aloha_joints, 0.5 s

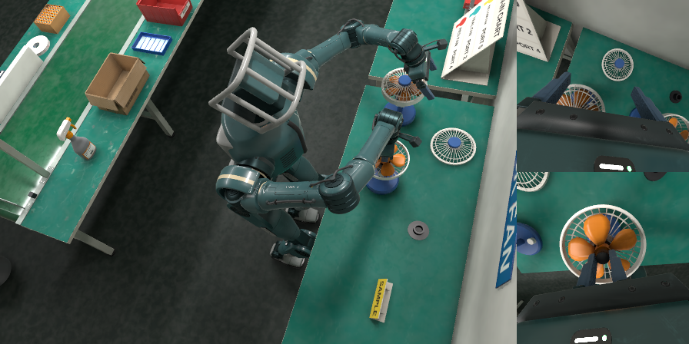R joints 115 -2 -108 86 -64 74 73, 402 86 202, 1 1 -100, 13 -99 -1, 23. L joints 58 61 -30 114 -116 102 41, 489 349 275, 50 6 -86, 11 -99 0, 110. Torso joints 385. Base. Camera 466 -595 1463, -32 36 -88, 92 34 -20
[1.005, 1.073, -0.531, 1.994, -2.020, 1.784, 0.719, 1.00, 1.999, -0.031, -1.892, 1.506, -1.111, 1.285, 1.274, 0.21, 0.385, 0.000, 0.000, 0.000]

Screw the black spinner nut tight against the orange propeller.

[1.006, 1.072, -0.531, 1.992, -2.021, 1.785, 0.718, 1.00, 2.065, -0.055, -1.974, 1.510, -1.022, 1.206, 1.926, 0.12, 0.385, 0.000, 0.000, 0.000]
